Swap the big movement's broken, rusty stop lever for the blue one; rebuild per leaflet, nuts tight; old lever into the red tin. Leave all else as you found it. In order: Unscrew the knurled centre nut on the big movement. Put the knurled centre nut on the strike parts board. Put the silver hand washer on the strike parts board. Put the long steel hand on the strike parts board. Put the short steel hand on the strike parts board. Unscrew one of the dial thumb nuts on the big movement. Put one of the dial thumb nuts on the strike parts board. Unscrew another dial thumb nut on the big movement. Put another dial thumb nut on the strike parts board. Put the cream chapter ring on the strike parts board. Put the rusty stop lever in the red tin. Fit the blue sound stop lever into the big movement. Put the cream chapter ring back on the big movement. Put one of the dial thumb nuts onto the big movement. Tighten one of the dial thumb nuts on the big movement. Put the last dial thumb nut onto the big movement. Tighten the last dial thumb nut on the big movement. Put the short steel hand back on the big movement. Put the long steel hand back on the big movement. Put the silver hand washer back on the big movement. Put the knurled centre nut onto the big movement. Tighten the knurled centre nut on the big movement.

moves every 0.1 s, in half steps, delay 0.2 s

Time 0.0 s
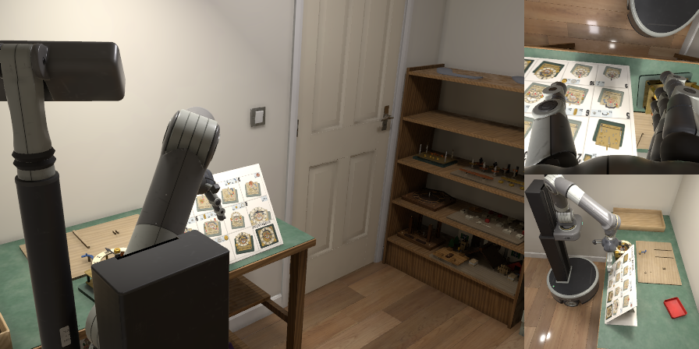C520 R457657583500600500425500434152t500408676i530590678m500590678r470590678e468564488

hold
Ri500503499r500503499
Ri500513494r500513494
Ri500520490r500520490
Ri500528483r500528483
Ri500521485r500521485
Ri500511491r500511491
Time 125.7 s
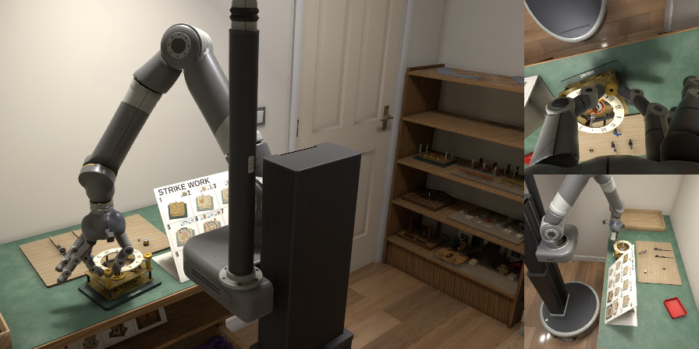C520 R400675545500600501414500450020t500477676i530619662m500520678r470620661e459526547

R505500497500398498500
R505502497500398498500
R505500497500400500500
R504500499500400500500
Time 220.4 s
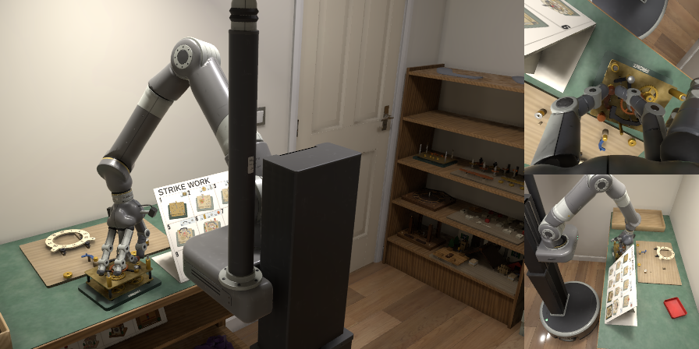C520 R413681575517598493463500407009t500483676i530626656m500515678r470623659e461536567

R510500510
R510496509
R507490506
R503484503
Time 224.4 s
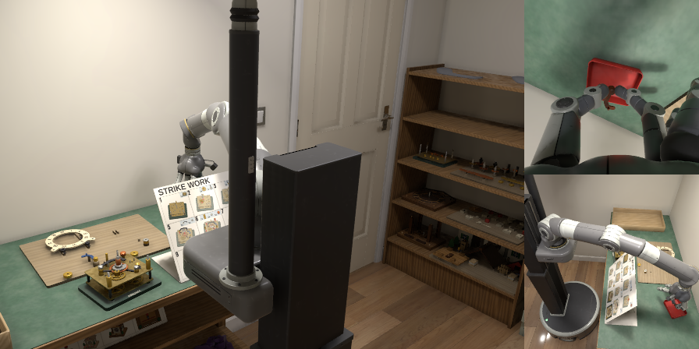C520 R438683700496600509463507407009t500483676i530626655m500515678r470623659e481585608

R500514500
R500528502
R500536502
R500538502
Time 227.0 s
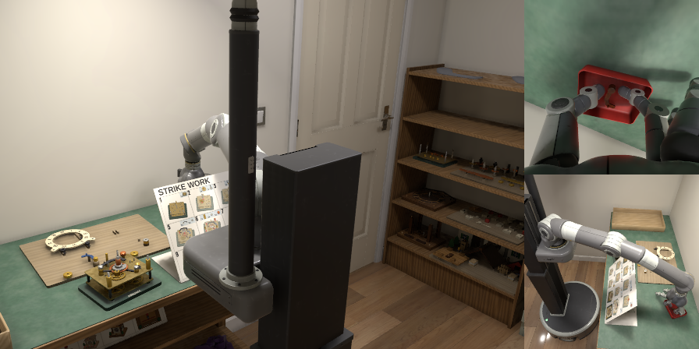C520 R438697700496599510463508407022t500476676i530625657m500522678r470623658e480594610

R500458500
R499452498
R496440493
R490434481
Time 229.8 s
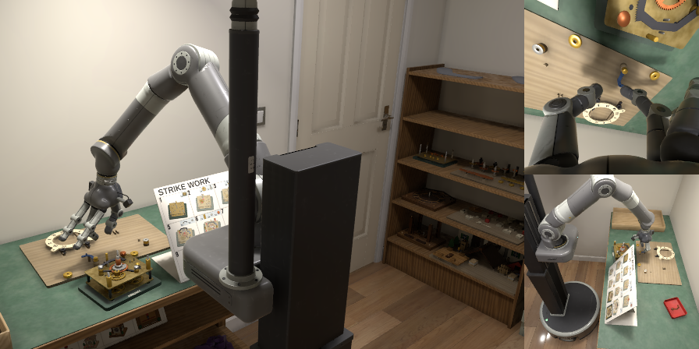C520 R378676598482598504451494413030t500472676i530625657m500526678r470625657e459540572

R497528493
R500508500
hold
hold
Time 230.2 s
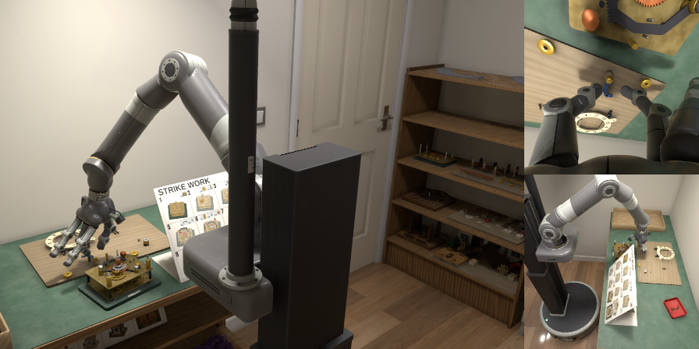C520 R375685591482598504450494414030t500472676i530625657m500526678r470625657e452544570

R502516500500498500500
R504532501500496500500
R502538500
R500532500
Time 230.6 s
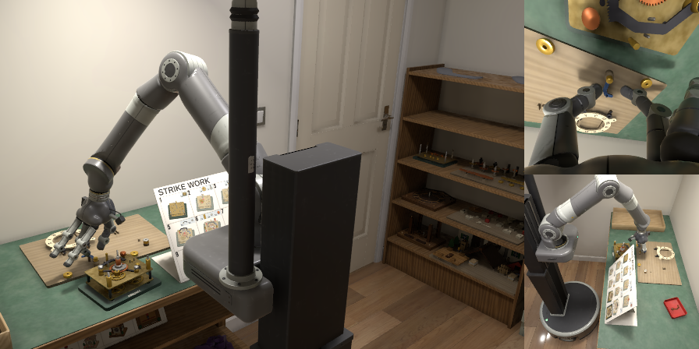C520 R375686591482598504450494413030t500472676i530625657m500526678r470625657e452545571

R500518498
hold
hold
Rt500505500m500495500
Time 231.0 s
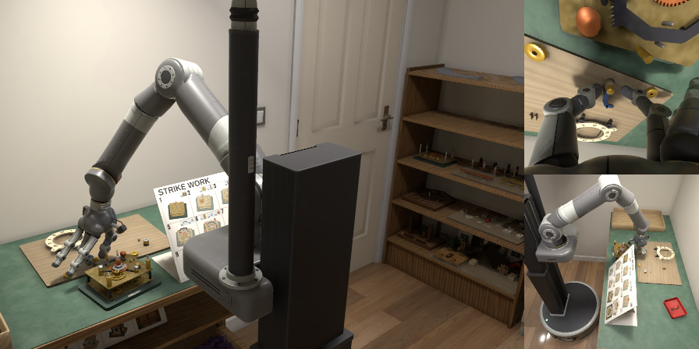C520 R375693591482598503451494413030t500472676i530625657m500526678r470625657e449549573

Rt500506500m500494500
Rm500494500
Rt500506500m500494500
Rt500506500m500494500
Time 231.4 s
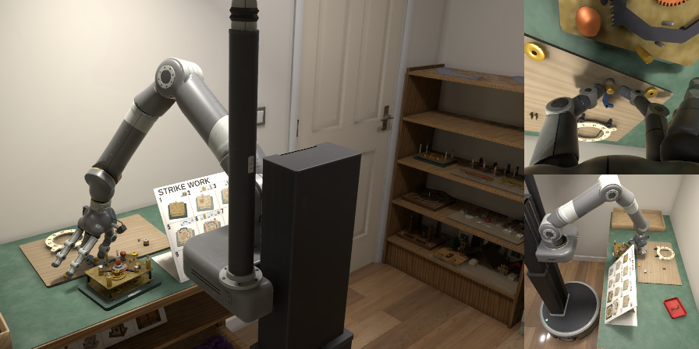C520 R375693591482598503451494413022t500476676i530625657m500521678r470625657e449549572

Rt500506500m500494500
Rt500503500m500494500
Rt500502499m500498499
R500502500t500505498i500497502m500493497r500498502
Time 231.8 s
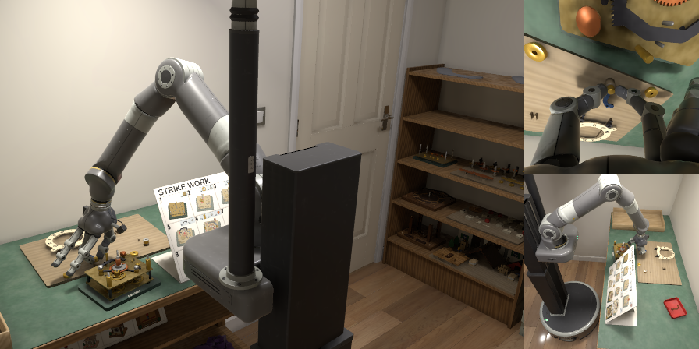C520 R375693591482598503451494413011t500481676i530625657m500515679r470625657e449549572

Rt500508497i500493506m500489495r500494505
R500500500t500510496i500493506m500486494r500493506
Ri500492506r500492506
Ri500492506r500492506
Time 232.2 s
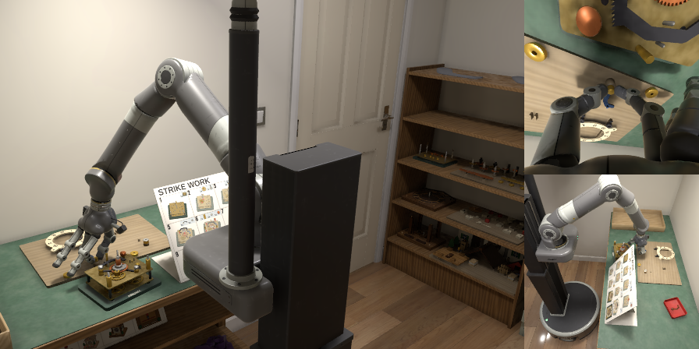C520 R375693591482598503451494413009t500482676i530620660m500514678r470621660e449549573

Ri500492506r500492506
Ri500492505r500492505
Ri500505496r500504497
Ri500506496r500506496
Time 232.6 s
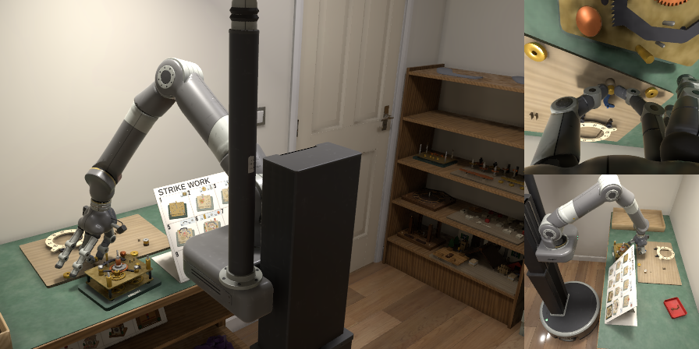C520 R375693591482598503451494413008t500482676i530611668m500514678r470612667e449549572

Ri500506496r500506496
Ri500506496r500505496
Ri500505496
Ri500505496r500504497
Rr500505496
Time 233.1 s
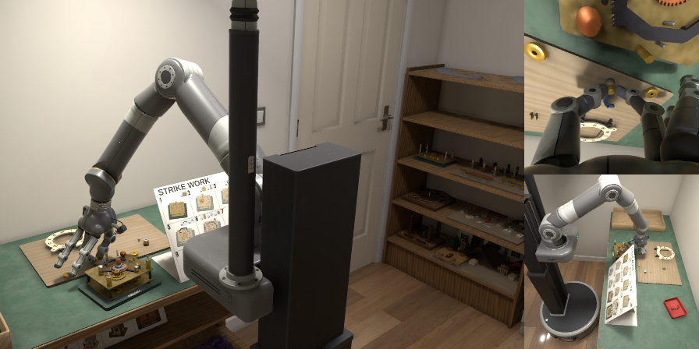C520 R375693591482598503451494413008t500482676i530617664m500514678r470616664e449549572

hold
hold
hold
R500490500
R500480500
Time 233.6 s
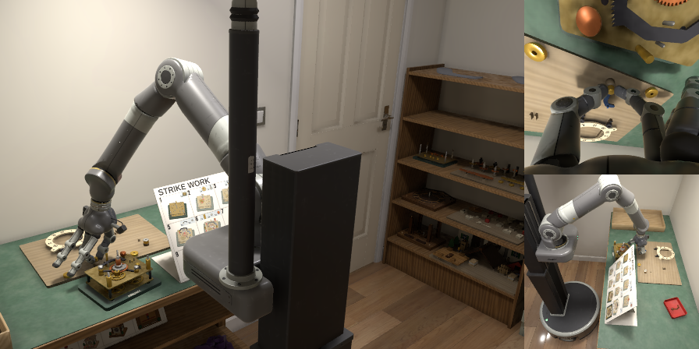C520 R375693591482598503451494413008t500482676i530621660m500514678r470623659e449549572

R500470500
R502464500
R502456500
R502446500498500500500
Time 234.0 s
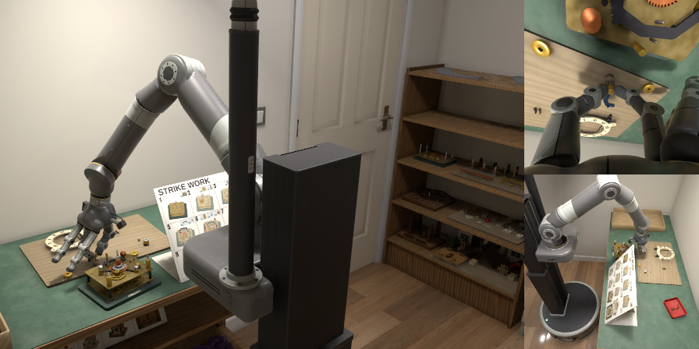C520 R375688591482598503451494413008t500482676i530621660m500514678r470623659e451547572

R507434497
R518424494497498495500
R536422488496496491500
R551428483493496486500
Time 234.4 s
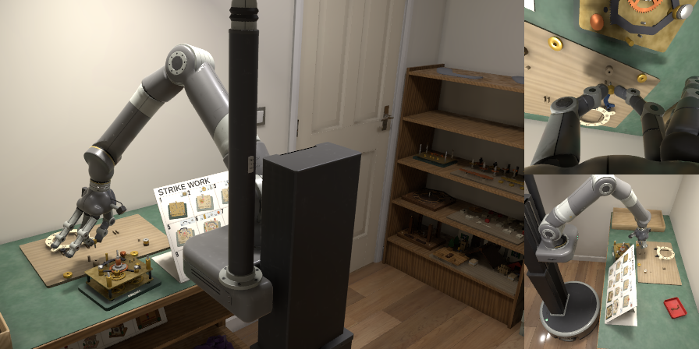C520 R377675591482598503452493413008t500482676i530621660m500514678r470623659e457540570

R569448477490494481500
R581470471488492479500
R585488470489494477500
R587500471489494475500
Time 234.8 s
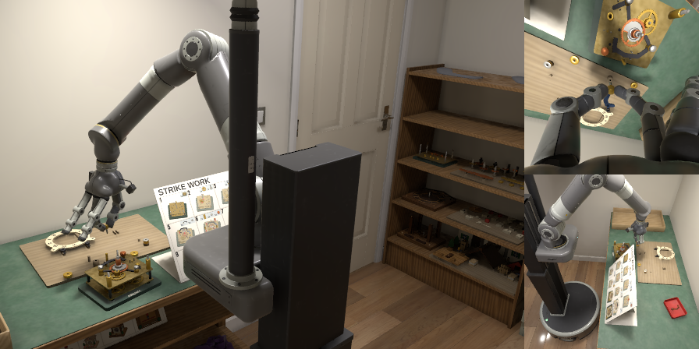C520 R390661586492600497455494411008t500482676i530621660m500514678r470623659e467531565

R582512472489492477500
R571522475490494479500
R549534483495496485500
R527540490496498489500
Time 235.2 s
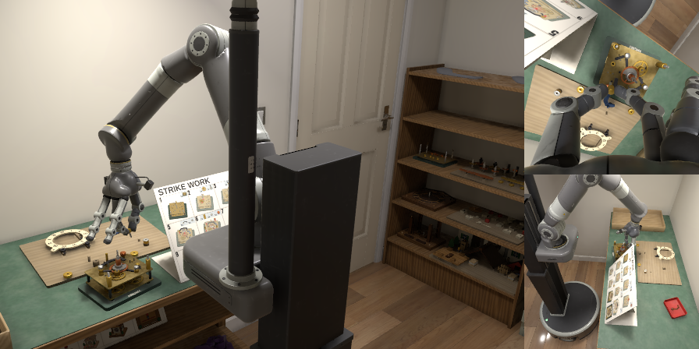C520 R410662579510599489459494409008t500482676i530621660m500514678r470623659e472527563

R512528494
hold
hold
hold
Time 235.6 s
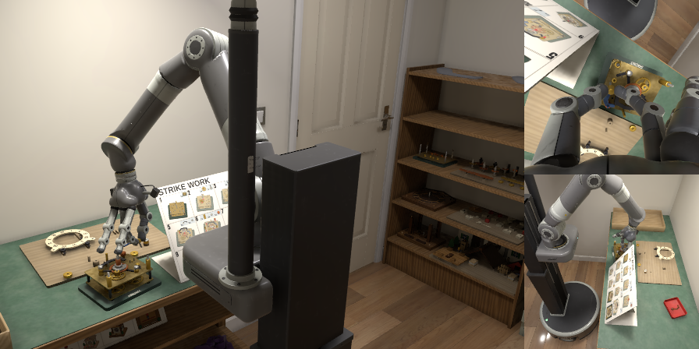C520 R414668578515598488460495409008t500482676i530621660m500514678r470623659e469529566

R500512502
R501526502499500498500
R501532502497500497500
R500532502
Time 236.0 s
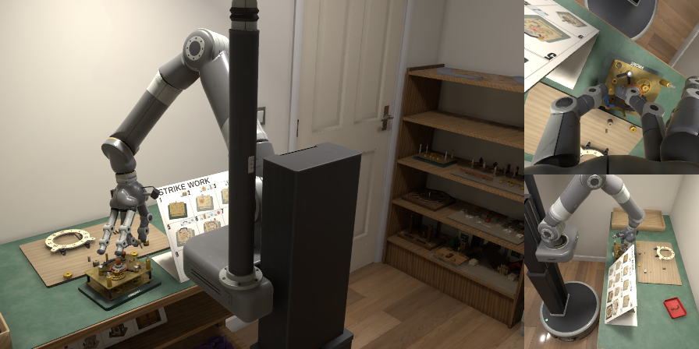C520 R414671578516598487460494409008t500482676i530621660m500514678r470623659e468531567

R500530500
R502526499
R502522500
R500518500
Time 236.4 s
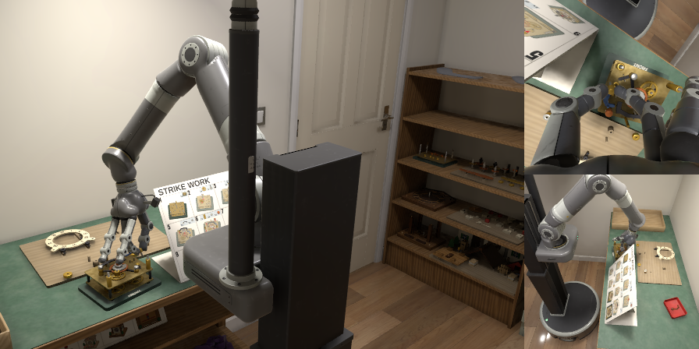C520 R414677578516598486459494409008t500482676i530621660m500514678r470623659e466535570

R495508497
R493500494
R492500492
R492500492
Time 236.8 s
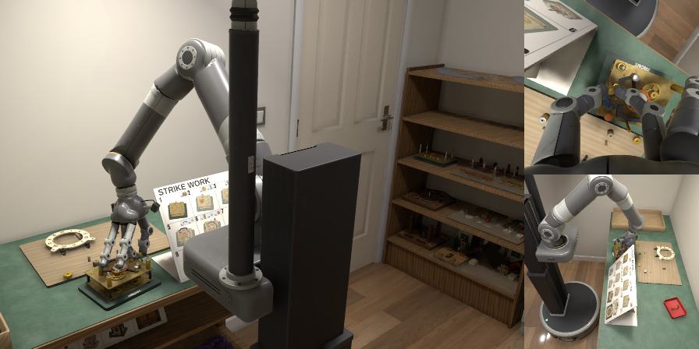C520 R413680578516598486460494409008t500482676i530621660m500514678r470623659e464537571

R491500494
R491500496
R493500496
R494500499
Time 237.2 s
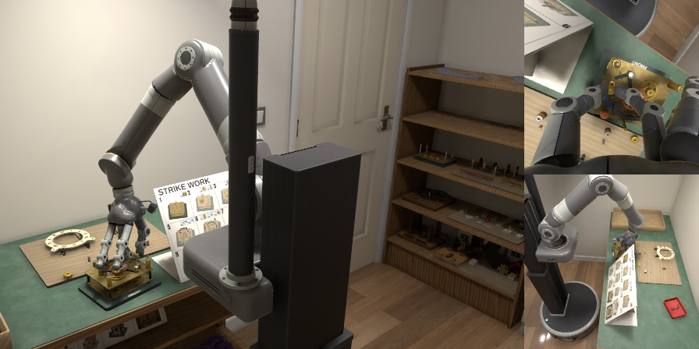C520 R411680576516598486459494409008t500482676i530621660m500514678r470623659e463537571

R496498499
hold
hold
hold
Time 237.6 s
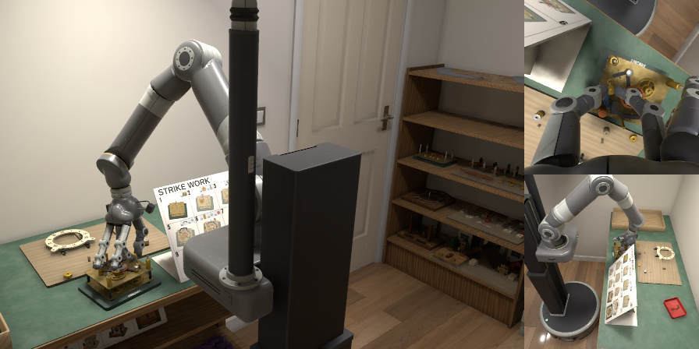C520 R410680576516598486460494409008t500482676i530621660m500514678r470623659e462537571

R500502500
R502502499501500502500
R504504499504500507500
R507504497506500512500
R509504496505500515500
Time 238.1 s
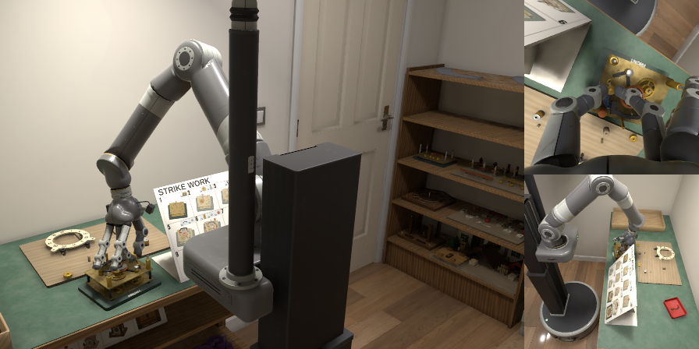C520 R410680576516598487460494409008t500482676i530621660m500514678r470623659e462537570

R509504496506500518500
R509506498508500518500
R509506498506500518500
R507506497505500515500
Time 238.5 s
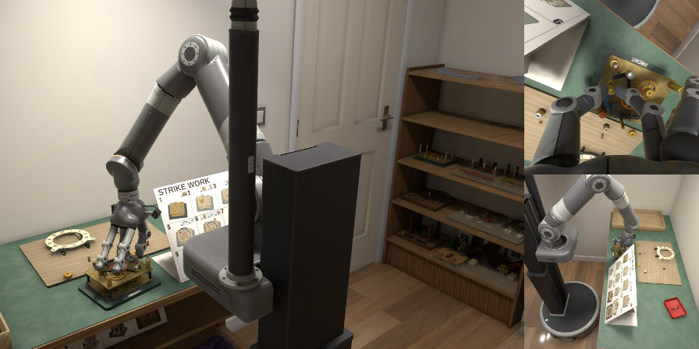C520 R412681575503600492460494408008t500482676i530621660m500514678r470623659e467532568

R504506499504500511500
R504506499503500507500
R502504499503500505500
R502502500503500505500
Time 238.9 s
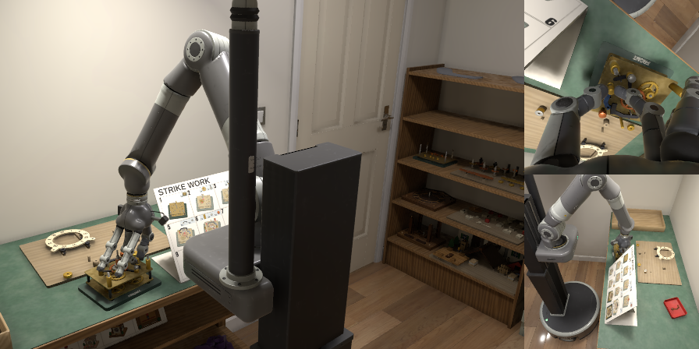C520 R413683575494600495461493408008t500482676i530621660m500514678r470623659e469531567

R502502499501500504500
hold
hold
hold
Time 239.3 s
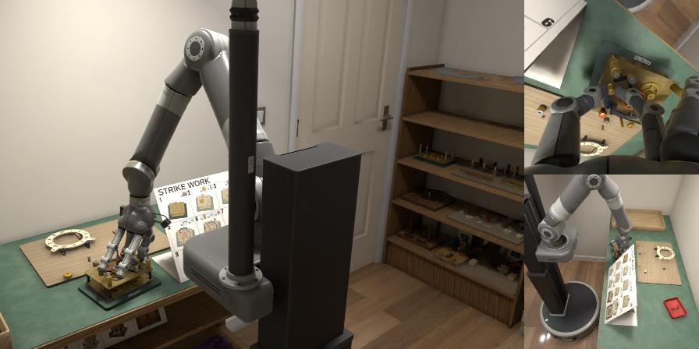C520 R413684574490599497461493408008t500482676i530621660m500514678r470623659e470530566

Rt500507497i500502498m500490496r500501499
Rt500502499i500501499m500497499
Rt500499500i500499500m500501500r500499500
Rt500498500i500499501m500502500
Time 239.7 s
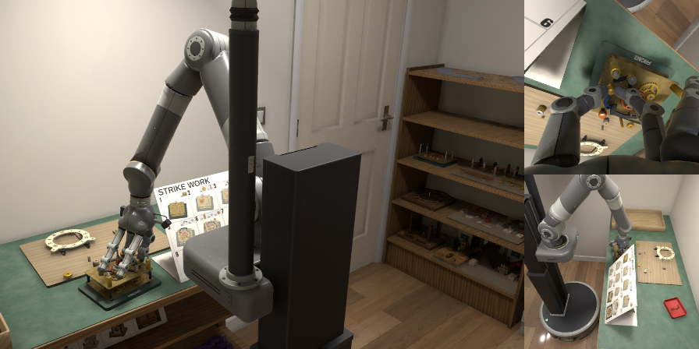C520 R413684574490599497461493408008t500482676i530622660m500514678r470623659e470530567

Rt500497500m500503500r500501499
Rt500496500m500504500
Rt500494500i500501499m500506500r500506495
Rt500496500i500502498
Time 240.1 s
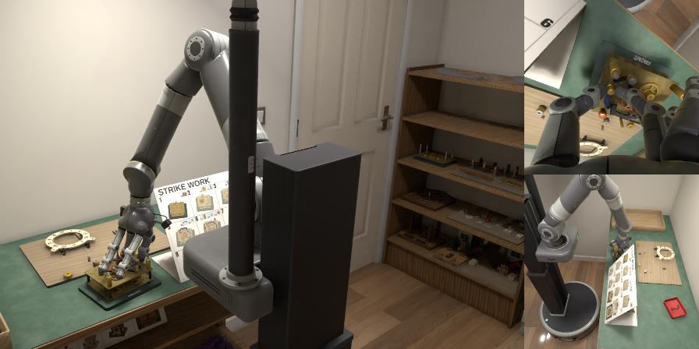C520 R413684574490599497461493408014t500480676i530622660m500517678r470618663e470530566

Ri500503498r500505496
hold
Ri500501499
Rr500502498
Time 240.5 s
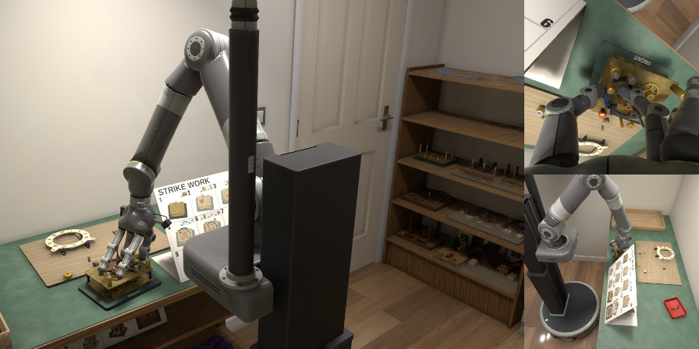C520 R413684574490599497461493408023t500475676i530624658m500522678r470623659e470530566

Ri500502498
hold
Rr500503497
R500498500
R500488500
R501476502
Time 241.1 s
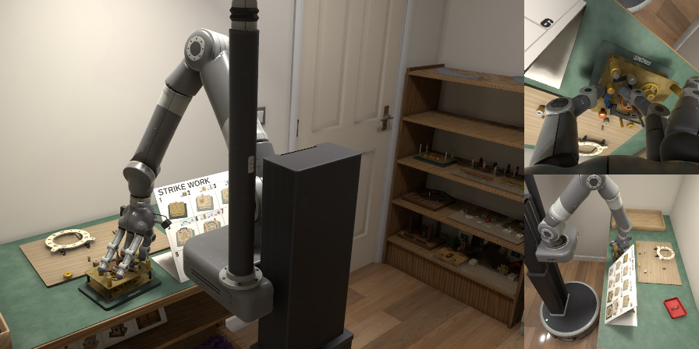C520 R413684574490599497461493408024t500475676i530623659m500523678r470623659e470530566

R503474507501498496500
R503478513500498492500
R504486519499498485500
R506496526500496482500
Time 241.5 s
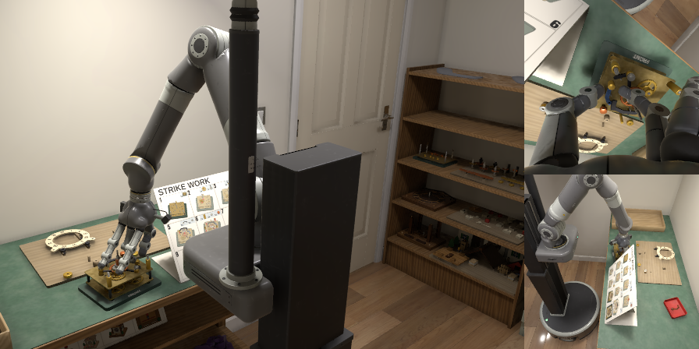C520 R413680575491600497462494408024t500475676i530623659m500523678r470622659e472528565

R505508522502496484500
R503514513500498490500
R503512505
R501508502
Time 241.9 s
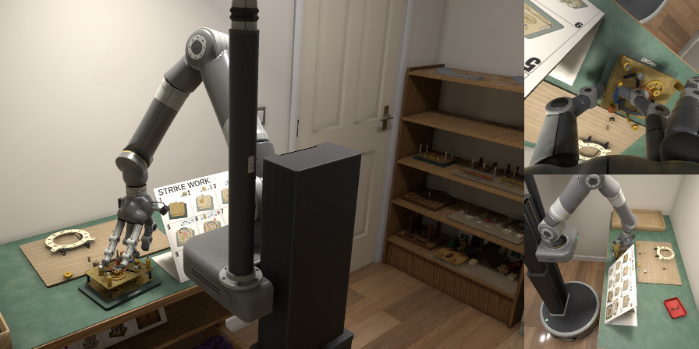C520 R415678580502600497463498407024t500475676i530623659m500523678r470622659e470530566

R500506500
hold
R500504500
hold
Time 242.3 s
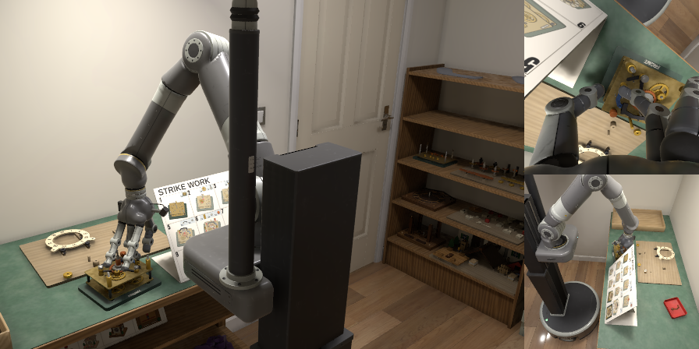C520 R415680580504600497464498407023t500475676i530623659m500522678r470622659e468531567

hold
R500492500
R500478500
R497466497
R494460492
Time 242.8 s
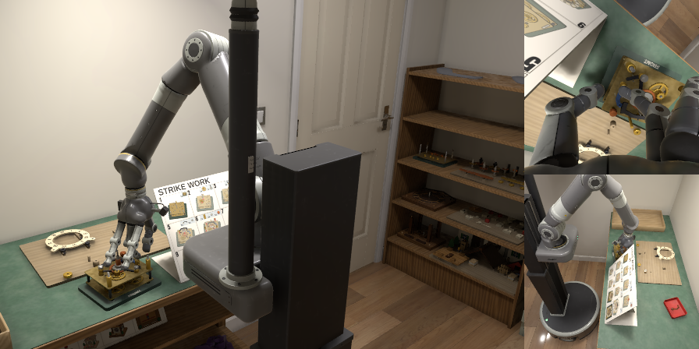C520 R415679580504600497464498407024t500475676i530623659m500523678r470622659e469531567

R490462490
R489468487
R494482492
hold
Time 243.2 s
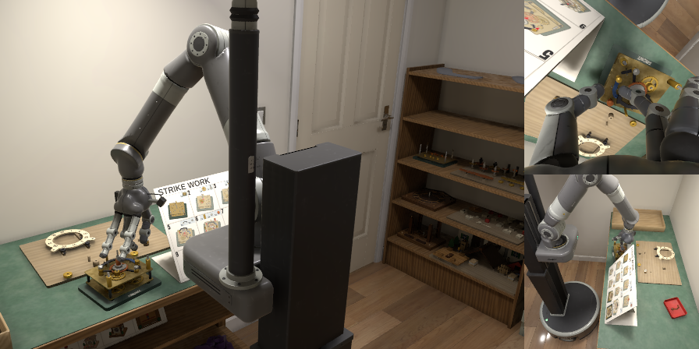C520 R413671579504600497464499407024t500475676i530623659m500523678r470622659e472527563

hold
hold
hold
R490480506502502500500t500492500m500508500
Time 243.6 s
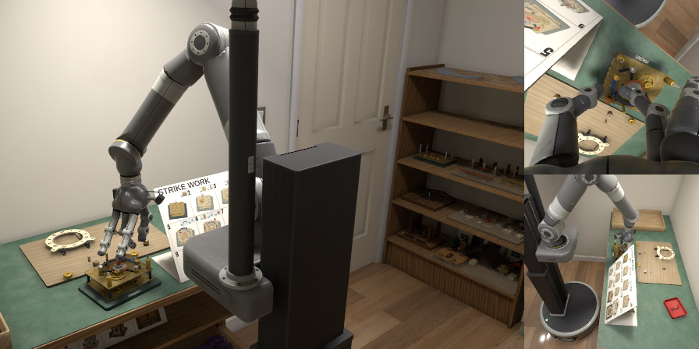C520 R413670578504600497464499407024t500475676i530623659m500523678r470622659e472526562

R476464515501506502500t500483500m500517500
R454468528501510504500t500476500m500523500
R436482545503512505500t500473500m500526500
R421494558503514505500t500472500m500527500
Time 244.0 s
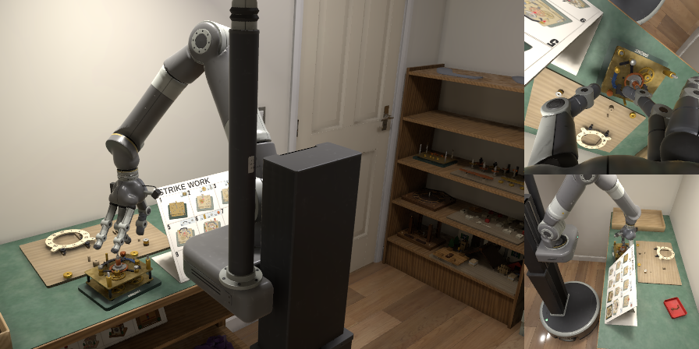C520 R409665580503600498461499408045t500465676i530623659m500534678r470622659e473525561

R414500560503518507500t500471500m500527500
R412500562504518507500t500471499m500527499
R412500562506518508500t500470499m500526500
R412500562506518510500t500482500m500519499
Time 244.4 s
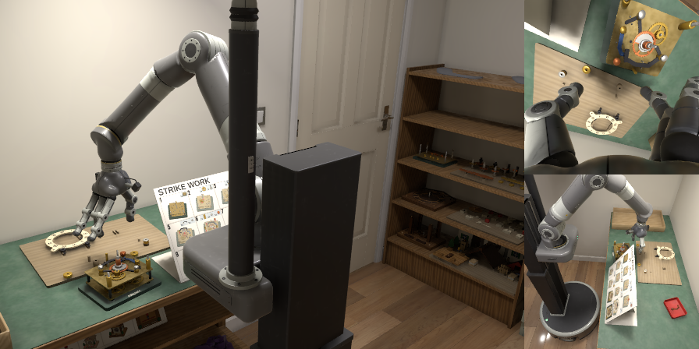C520 R391663593499600499450499414111t500433677i530623659m500567679r470622659e466531566

R410502561506518510500t500491500
R411504564508518508500t500495499
R410508561508516508500m500501500
R410514559508516508500
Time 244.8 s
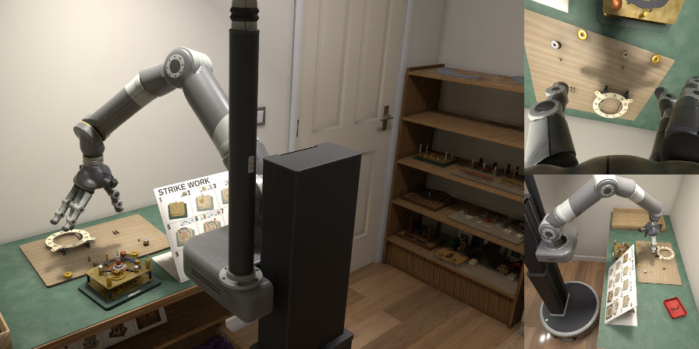C520 R371663607493600504438499421152t500411677i530623659m500590678r470622659e455542571

R412522560508518508500
R417536559508518508500
R422550554506514508500
R439566543507510506500
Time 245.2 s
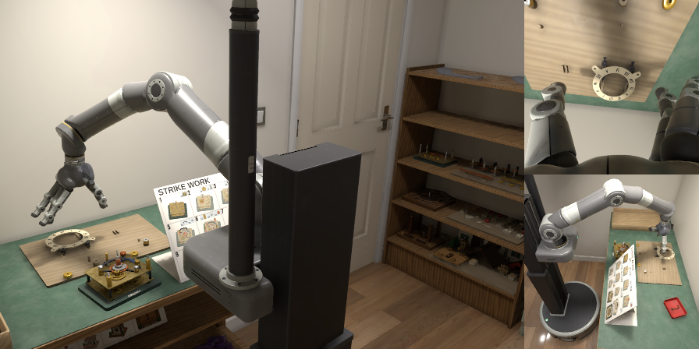C520 R352667620490599510428500431152t500407676i530623659m500591678r470622659e442558573

R456574531505508505500
R476572517
R490560508503502503500
R498536501
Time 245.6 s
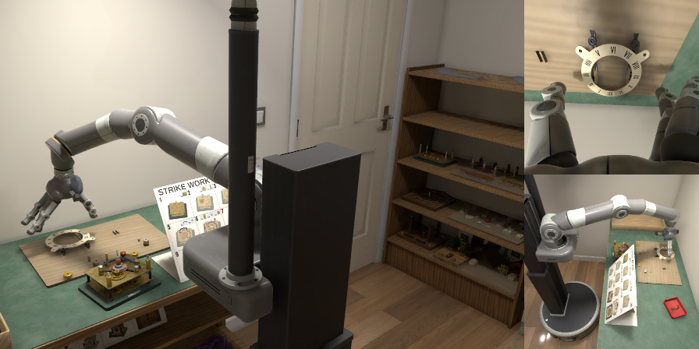C520 R340682629489599513423499437152t500407675i530623659m500591678r470622659e431581574

hold
hold
hold
R500518500
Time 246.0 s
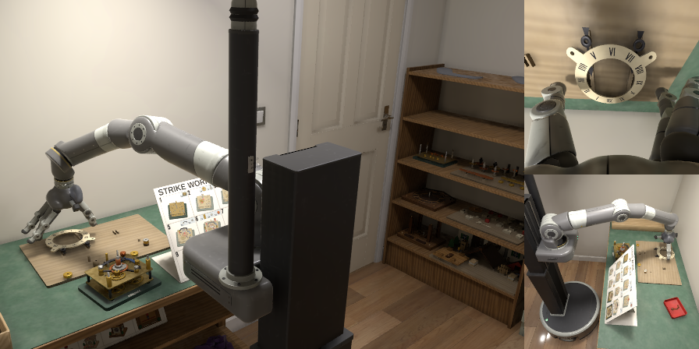C520 R339688629488598514422500437152t500407676i530623659m500591678r470622659e429587574

R500534500
R500538500
R500532502
R500518500
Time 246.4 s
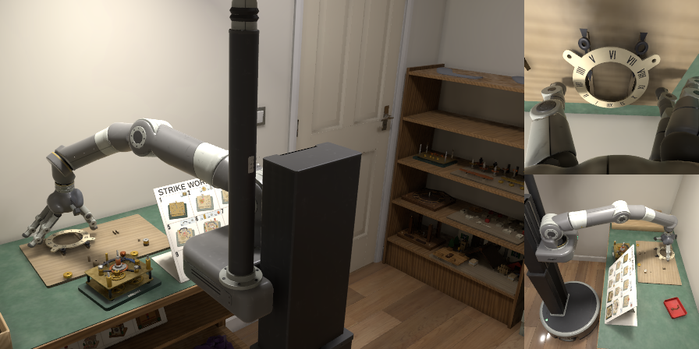C520 R339693629488598514422499437152t500407675i530623659m500591678r470622659e429590575

hold
hold
R502500500
Rt500505500i500502498m500496500r500502498
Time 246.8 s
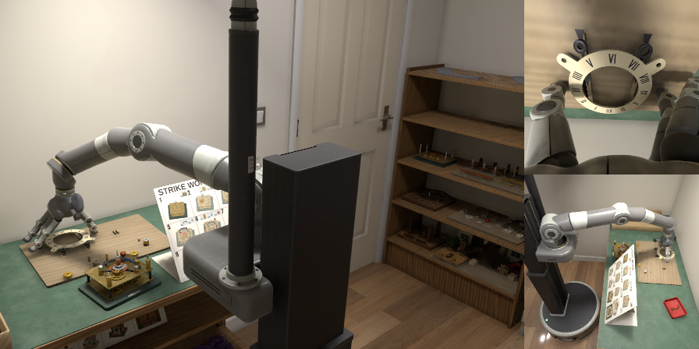C520 R339696629488598514422499437152t500407675i530623659m500591678r470622659e428593575

Rt500506500m500495500
Rt500505500m500495500
Rt500505500m500496500
Rt500504500m500496500
Rt500504500m500496500
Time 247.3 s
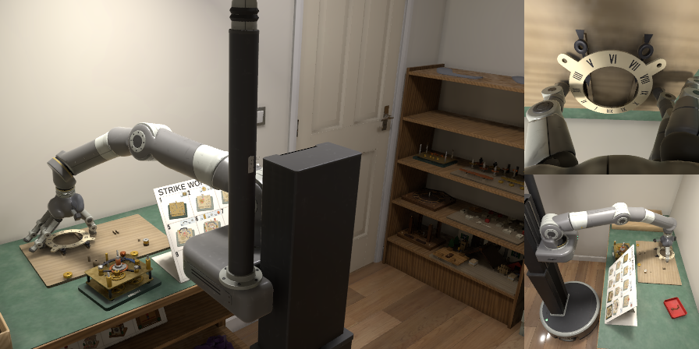C520 R339696629488598514422499437147t500414676i530622659m500584678r470621660e428593575

Rt500503500m500496500
Rt500499500m500499500
Rt500504502i500501499m500490503r500501499
Rt500511503i500497502m500481504r500498502
Rt500516504i500493506m500476504r500494505
Rt500516504i500492506r500492506
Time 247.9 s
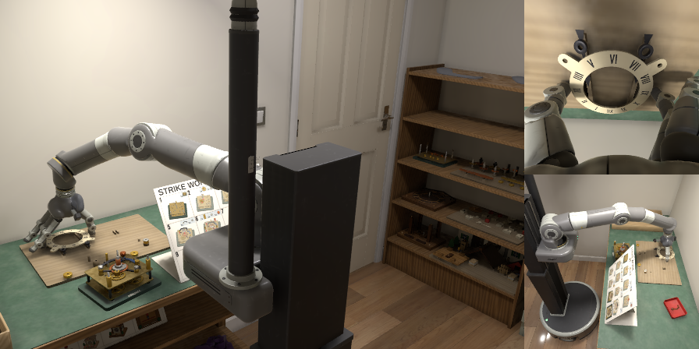C520 R339696629488598514422499437141t500416676i530622660m500580678r470621660e428593575

Rt500517503i500494504m500476503r500492506
Ri500495503r500493505
Ri500493504r500493504
Ri500506496r500503497
